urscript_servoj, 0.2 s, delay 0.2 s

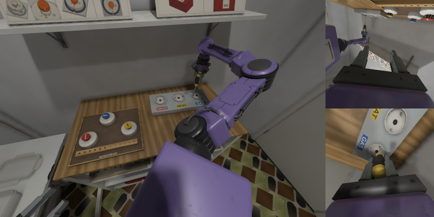R joints 54 126 109 78 -37 -100 84, 170 -757 208, 0 -1 -100, 99 -16 0, 30. L joints 79 73 76 122 14 -47 -103, 396 82 194, 0 -100 -6, 100 0 0, 60. Torso joints 804. Base. Head -62 49. Camera 85 -68 647, 30 -58 -75, -89 -46 0
servoj([0.9437, 2.1956, 1.8960, 1.3574, -0.6504, -1.7412, 1.4694]) # right
rq_move(173) # right
servoj([1.3858, 1.2823, 1.3229, 2.1241, 0.2460, -0.8275, -1.7936]) # left
rq_move(91) # left
set_torso([0.804])
set_base([0.000, 0.000, 0.0000])
set_head([-1.0906, 0.8562])

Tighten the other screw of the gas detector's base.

servoj([0.8609, 2.1991, 1.9039, 1.3440, -0.6067, -1.6967, 1.7033]) # right
rq_move(199) # right
servoj([1.3872, 1.2811, 1.3230, 2.1258, 0.2440, -0.8236, -1.7927]) # left
